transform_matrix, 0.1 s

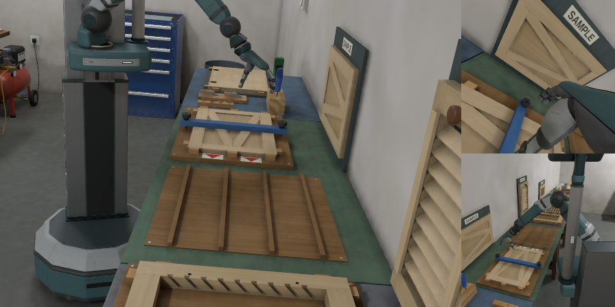R 379 549 178, 0 0 -100, 53 85 0, 96, tips 15 -12 123, 24 106 124, 7 106 125. Base. Camera 2093 -122 643, -88 30 -37, 29 95 8
matrix: -0.849 0.529 -0.004 0.379 0.529 0.849 0.004 0.549 0.005 0.001 -1.000 0.178; gripper: 0.096; thumb: 0.015 -0.012 0.123; index: 0.024 0.106 0.124; middle: 0.007 0.106 0.125
base: 0.000 0.000 0.000

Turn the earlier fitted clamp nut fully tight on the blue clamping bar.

done
